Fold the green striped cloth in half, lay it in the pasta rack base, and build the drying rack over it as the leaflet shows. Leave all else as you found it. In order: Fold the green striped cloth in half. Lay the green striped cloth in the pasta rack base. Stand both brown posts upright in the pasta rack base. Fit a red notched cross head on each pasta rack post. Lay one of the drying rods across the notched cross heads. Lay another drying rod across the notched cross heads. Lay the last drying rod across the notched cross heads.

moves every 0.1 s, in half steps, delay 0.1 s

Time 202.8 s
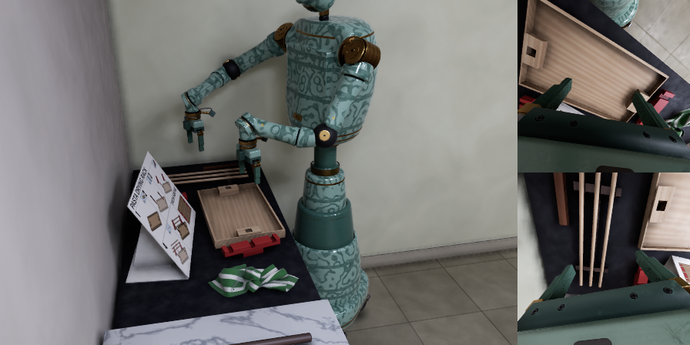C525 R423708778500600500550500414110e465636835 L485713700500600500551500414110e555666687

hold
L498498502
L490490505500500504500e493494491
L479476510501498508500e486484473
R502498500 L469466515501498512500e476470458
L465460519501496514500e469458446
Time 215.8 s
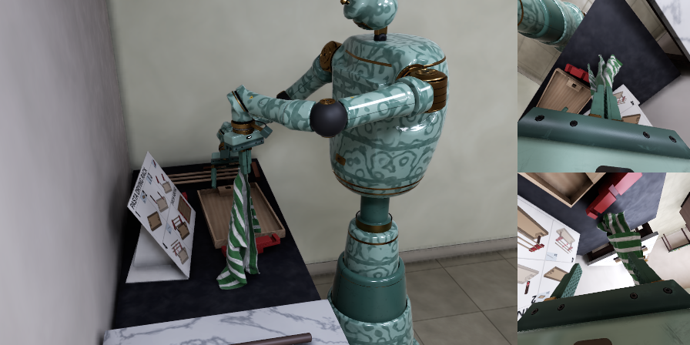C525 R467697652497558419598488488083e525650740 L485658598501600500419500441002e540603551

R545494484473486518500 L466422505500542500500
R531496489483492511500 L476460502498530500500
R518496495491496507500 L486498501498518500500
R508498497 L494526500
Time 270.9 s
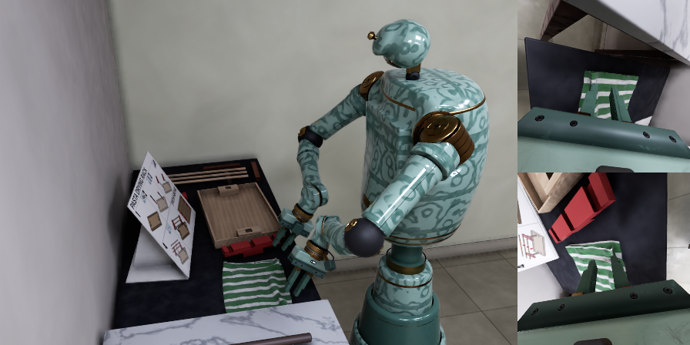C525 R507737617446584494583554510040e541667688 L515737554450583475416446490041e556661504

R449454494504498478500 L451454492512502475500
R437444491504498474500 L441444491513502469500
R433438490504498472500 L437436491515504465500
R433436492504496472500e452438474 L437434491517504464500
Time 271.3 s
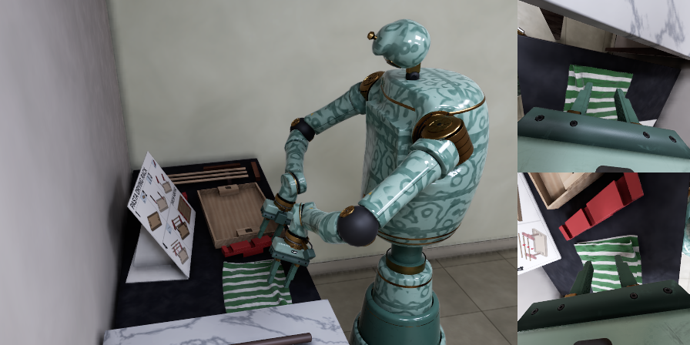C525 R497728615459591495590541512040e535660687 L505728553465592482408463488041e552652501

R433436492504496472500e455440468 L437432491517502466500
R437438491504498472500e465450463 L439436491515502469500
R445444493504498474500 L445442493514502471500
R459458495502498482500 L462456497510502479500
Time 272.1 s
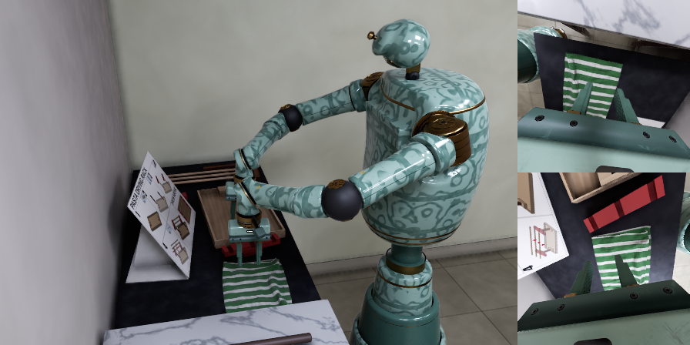C525 R478710613486599498598514516040e523644675 L487709551497600499401497488041e543638506

hold
hold
L502502500
R500508500e500512500 L500508500e500512500
R500522502e500530502 L500522500e500530498
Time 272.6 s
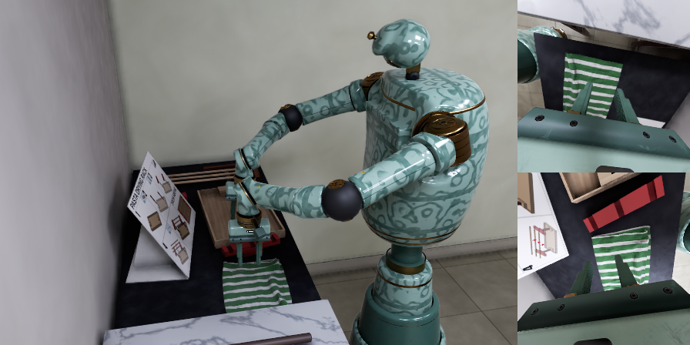C525 R478710613486599498598514516040e523644675 L487710551496600499401496488041e543638506

R500538500e498546502 L502536500e500548496
R500548500e498554502 L500548500e500558496
R502552500e496556502 L500552500e498560498
R502548500e496552502 L502550500e498556496
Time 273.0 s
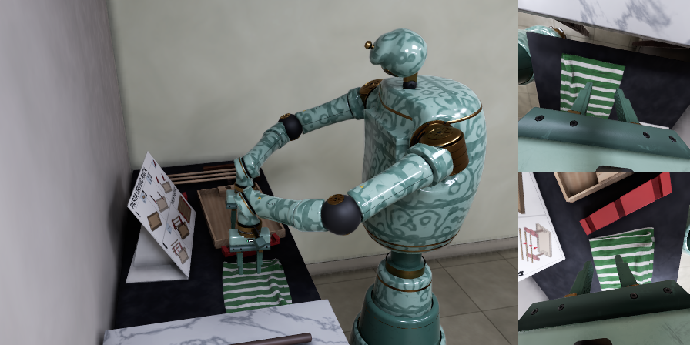C525 R478719613486599498598514516040e523652675 L487719551497600499401497488041e543647506

R500540500500500500500e494546502 L502540502500500500500e496548494
R500538500e492546505 L500538500e496546494
R500542502e492548505 L500540500e496550494
R502542502e492548505 L500542500e495550492
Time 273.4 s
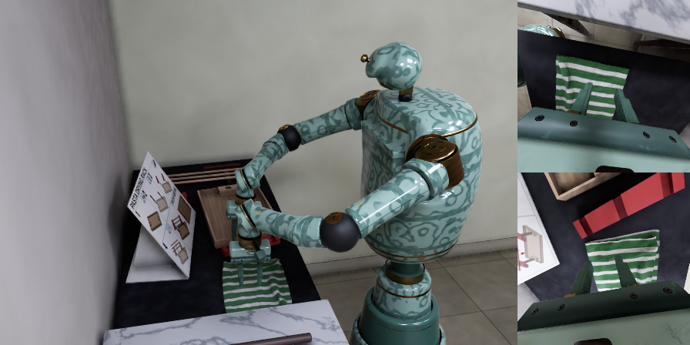C525 R478730613486599498598514516040e522666676 L487729551497600499401497488041e542661505

R502540500e492548505 L502542500e493548493
R500540500e492548503 L502542500e493548493
R500540500e492546503 L500540500e493548493
R502536500e490544505 L500534500e493546493
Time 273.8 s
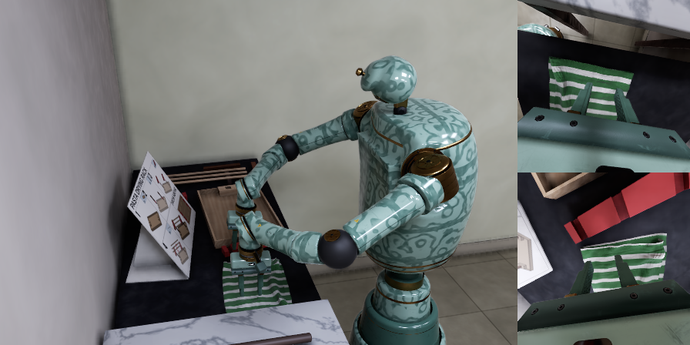C525 R478738613486599498598514516040e521673677 L487737551497600499401497488041e541669503

R502528500e489540507 L502526500e493540489
Re491526507 Le493526491
hold
hold
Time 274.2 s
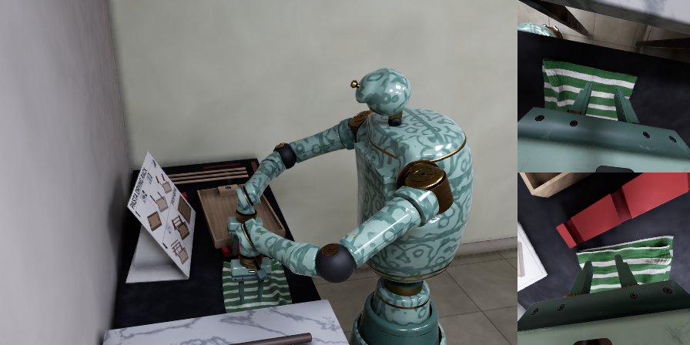C525 R478742613486599498598514516040e519681679 L487741550497600499401496488041e540677501

L502500502
hold
hold
R496496500500502498500 L494498499
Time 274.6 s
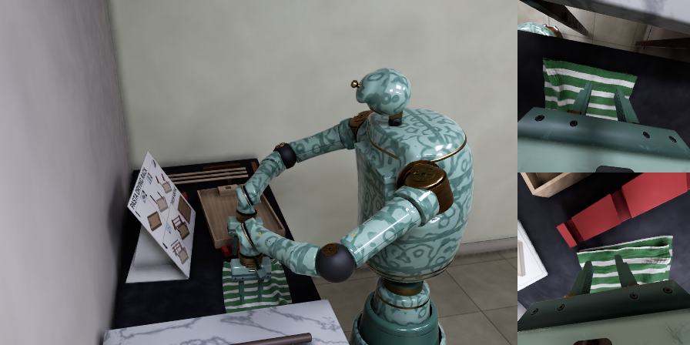C525 R478742613486599498598514516040e519681679 L487741551497600499401497488041e540677501

R488490499501502494500 L486490497
R474482496501502490500 L471482494502500498500
R461472495503504484500 L457476492502500496500
R461470495503506484500 L455474490502500496500
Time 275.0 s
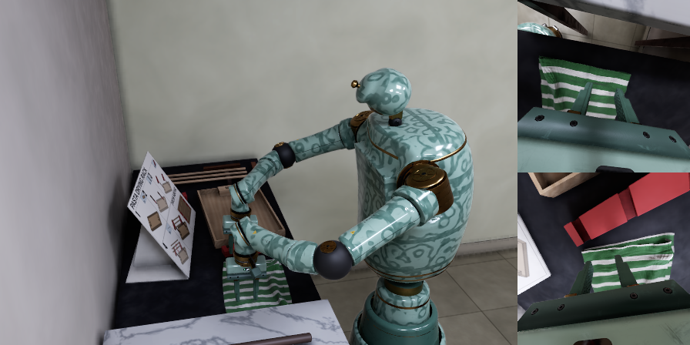C525 R474739613492600499599509515040e517679676 L483739550498600499401498488041e539676503

R470478497503504488500 L467480493502500496500
R484488497501502492500 L482488498
L492494499
hold
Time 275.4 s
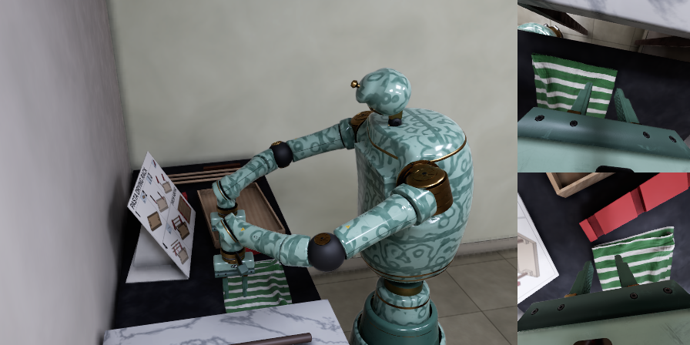C525 R469735612501600500599499512040e514675668 L476736549500600500401501488041e535673507

hold
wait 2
R498506500 L500508498
R494516499 L494516497
R486532497500500498500 L488532495500500498500
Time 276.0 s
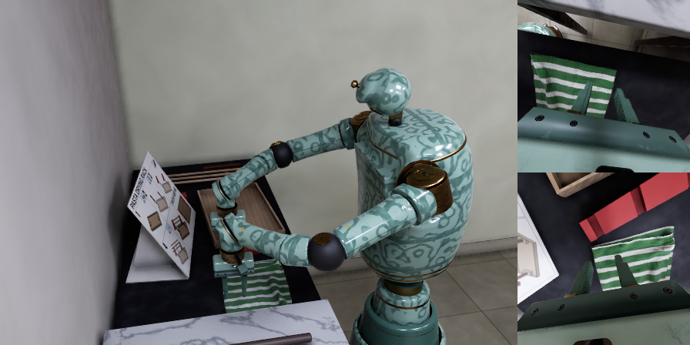C525 R468736612500600500599500512040e514676668 L476736548500600500401500488041e535673508

R480544496500500496500 L481544494500500496500
R480550496500500496500 L483552491502500496500
R484550495500498498500 L485550493500498496500
R490542497 L492542495500498498500
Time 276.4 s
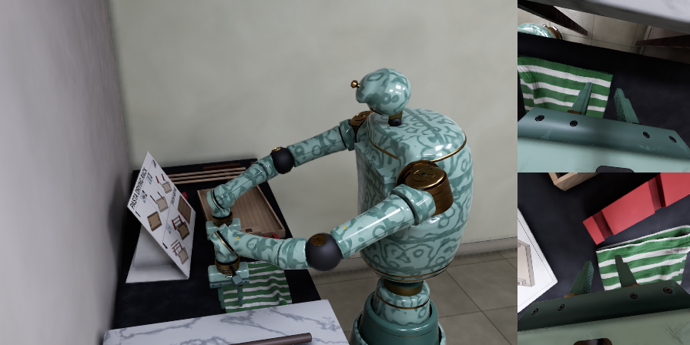C525 R464746612503600500599497512040e515680659 L472746547503600501401503488041e534678516

R496534498500500500500 L498534498
R500526500 L500526500
R502518500 L500518500
R500510502 L500512500
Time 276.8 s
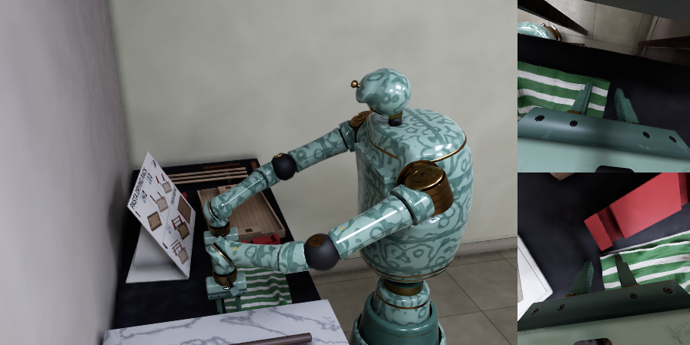C525 R463753611504600500599496512040e516682655 L472753546504600501401504487041e534681519

R500506500 L500506502
hold
hold
R502504500500500500460 L500504500500500500460
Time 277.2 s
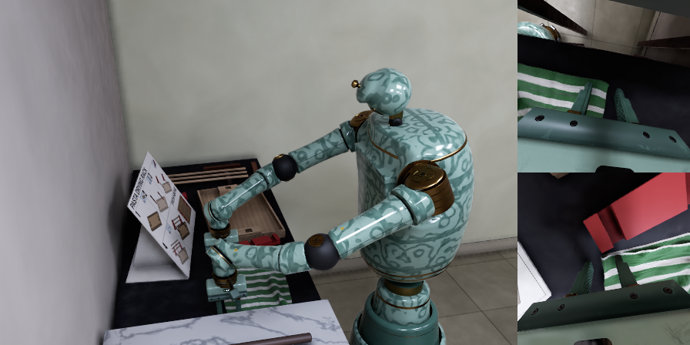C525 R463753611504600500599496512040e516682655 L472754546504600500401504487040e534681520

hold
hold
hold
hold
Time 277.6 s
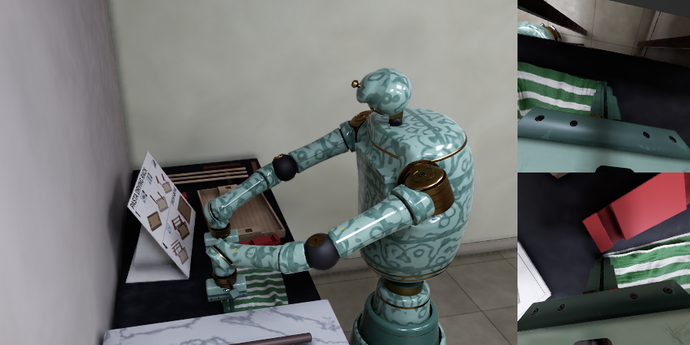C525 R463753611504600500599496513002e516682655 L472754546504600500401504487002e534681520

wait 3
R502498502 L504498502
R506488501500500502500 L508488501500500502500
R512470501500500504500 L512468501500500504500
R518452502500500504500 L518450501500500504500
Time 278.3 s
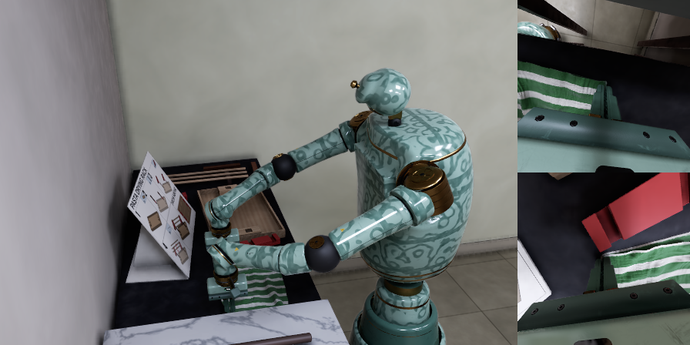C525 R464751611502600500599498512002e516682659 L473751547503600500401503487002e535680516

R524438504498500504500 L524438504500500504500
R527434506 L528434504498500504500
R533428507500500502500 L535426505
R539422507e491458541 L539422505
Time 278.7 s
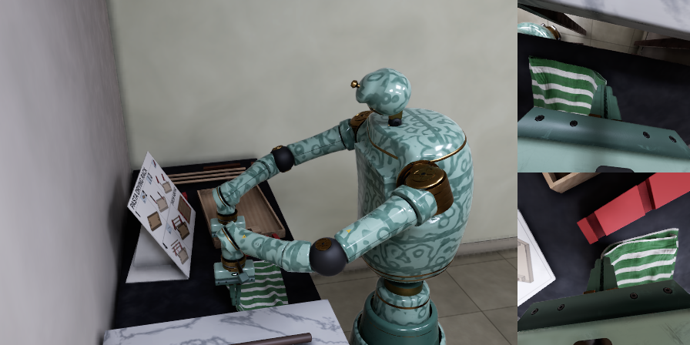C525 R469739612500600500599500512002e515679667 L477739547499600500401499487002e536677508

R541418507 L541418505
R541416507 L541416505
R539416505 L541418505
R537416505 L537416505
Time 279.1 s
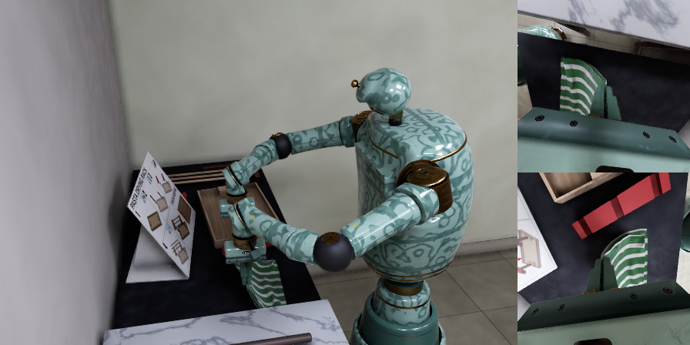C525 R477722613499600500599501513002e514670675 L486722548499600500401499487002e538668500

R531414505 L530414503
R524412504 L524412504
R520414502 L520414502
R518420502 L518420502
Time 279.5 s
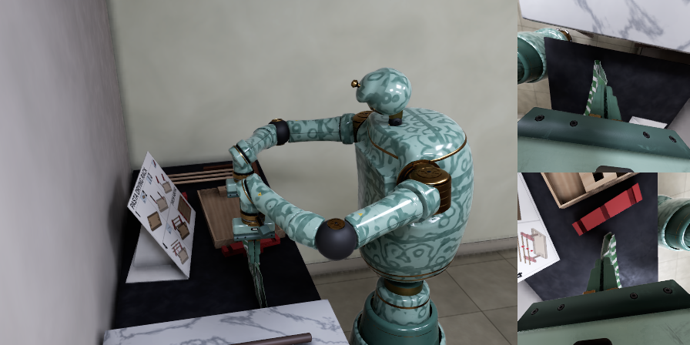C525 R484702614499600500599501512002e513655680 L492702549499600500401499487002e539654495

R514440503 L514440503
R510462501 L510462501
R504482500 L504482500
hold
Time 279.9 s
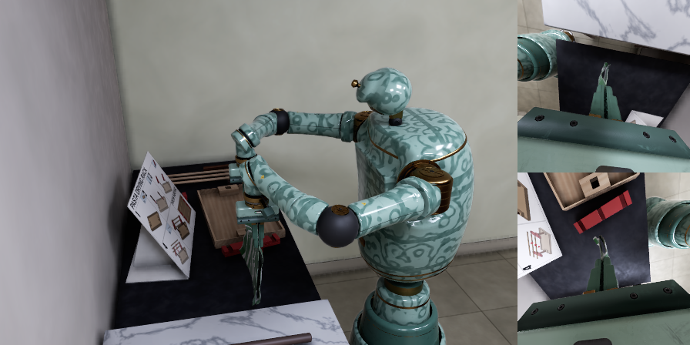C525 R486694614499600500599501512002e513649681 L494694549500600500401500487002e539648494

hold
hold
hold
hold
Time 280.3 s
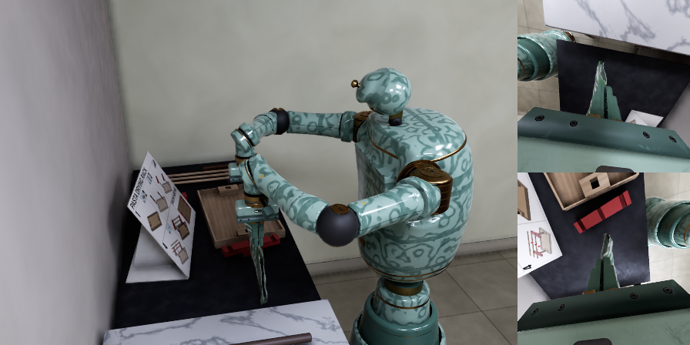C525 R486693614500600500599500512002e513649681 L494693549500600500401500487002e539647494

B500498500
B501492501
B503483501
B504473502
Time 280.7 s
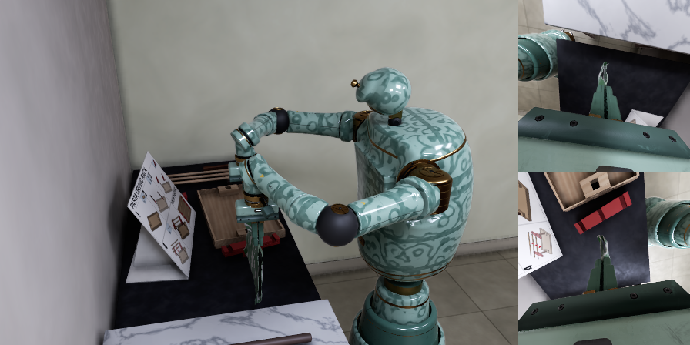C525 R485693615500600500599500513002e512649682 L494693551500600500401500487002e539647495

B505465502
B506458503
B508451504
B508445504
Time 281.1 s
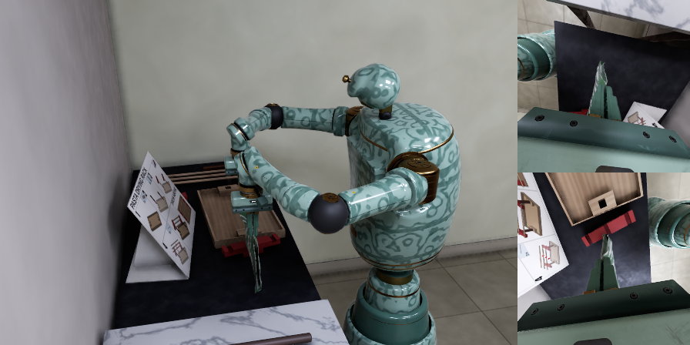C525 R481693630500600500599500513002e508649694 L490693565500600500401500487002e536647508

B509440504
B510435505
B511432505
B510430505
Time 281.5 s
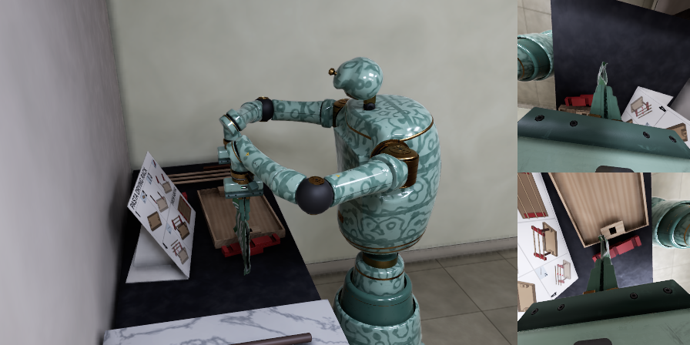C525 R472693657500600500599500515002e497649724 L482693592500600500401500485002e528647538

B510429505
B511429506
B511432505
B510434505
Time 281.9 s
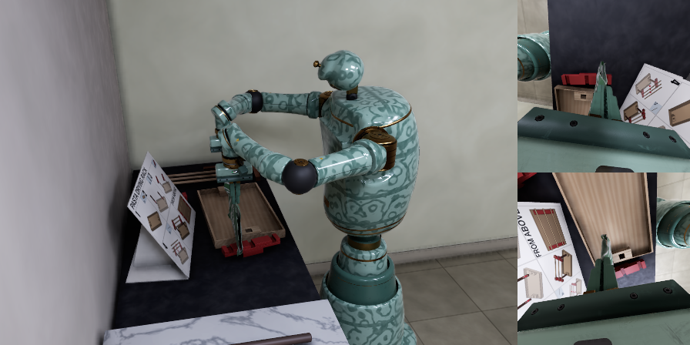C525 R464693681500600500599501516002e490649744 L475693616500600500401500484002e523647559

B509437504
B509441504
B508447504
B507454504
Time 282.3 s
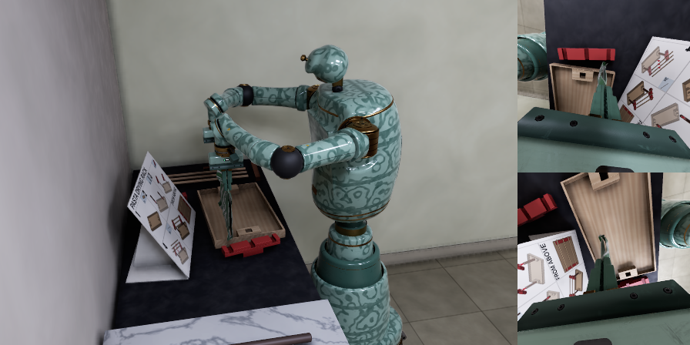C525 R454693706500600500598500518002e478649774 L466693642500600499402500482002e514647589

B506461503
B505469502
B503477501
B502486501
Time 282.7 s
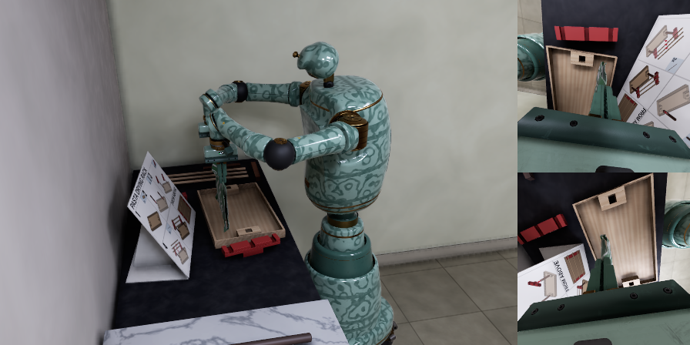C525 R450693718500600500598500518002e474649784 L462693653500600500402500482002e511647599

hold
hold
R502498498
hold
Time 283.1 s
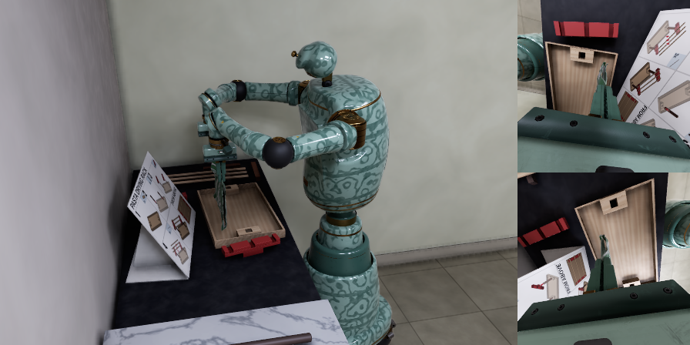C525 R449693719500600500598500518002e473649787 L462693655500600500402500482002e510647603

hold
hold
hold
hold
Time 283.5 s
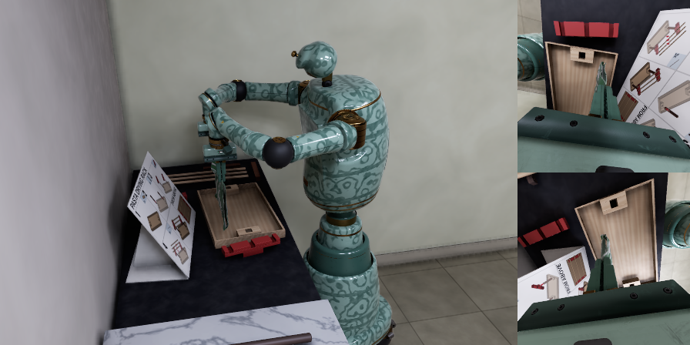C525 R449693719500600500598500518002e473648787 L462693655500600500402500482002e510647603

hold
R511500507 L513500507
R525500514500498500500 L527502514500498500500
R544502524 L550502526
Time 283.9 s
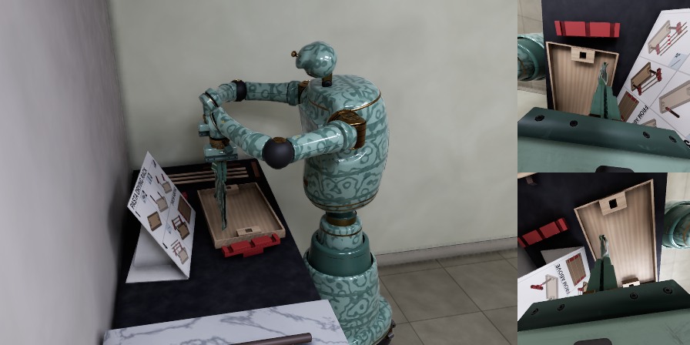C525 R451694720499600500598501519002e473648788 L463694656500600500402500482002e510647602

R561504535500496500500 L567504537500496500500
R570506542 L580504544
R574506544502496498500 L584506545500496498500
R576506544502496498500 L586506545502496498500
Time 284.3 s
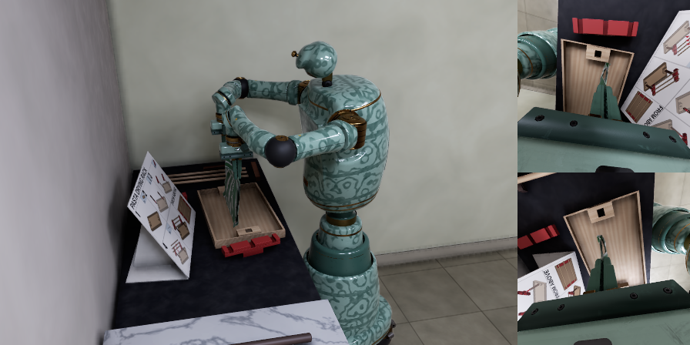C525 R463695727499600499598501521002e475648797 L477695664499600499402499479002e512645601

R576506542500494498500 L584506545502494500500
R574506542 L582506543e491492513
R569506538502496498500 L578506542500496498500e486494519
R553504530502496498500 L559504531
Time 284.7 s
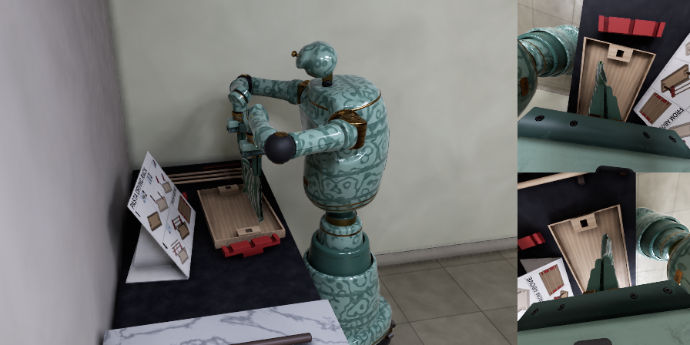C525 R479696736499600499597501524002e480648807 L495696672499600500403499476002e511643602

R534502519 L538502519
R517500509 L519500510
R506500503 L506500503
hold
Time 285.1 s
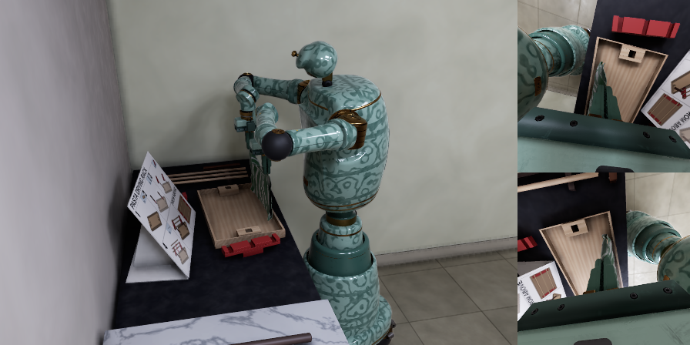C525 R485696739500600500597500525002e482647811 L502697676500600500403500475002e509642604

hold
hold
hold
hold
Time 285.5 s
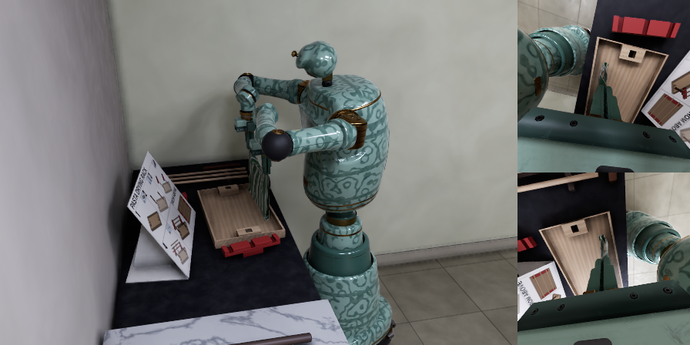C525 R485697739500600500597500525002e482647811 L501697676500600500403500475002e509642604

hold
hold
hold
hold
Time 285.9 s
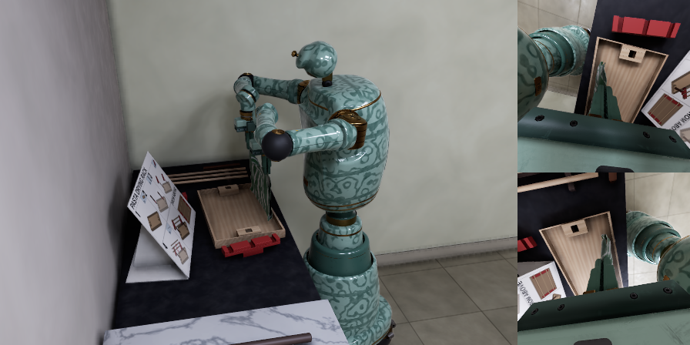C525 R485697739500600500597500525002e482647811 L501697676500600500403500475002e509642604

hold
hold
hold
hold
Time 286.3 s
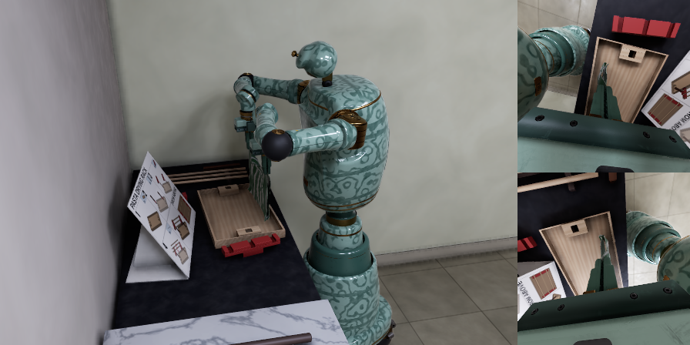C525 R485697739500600500597500525002e482647811 L501697676500600500403500475002e509642604

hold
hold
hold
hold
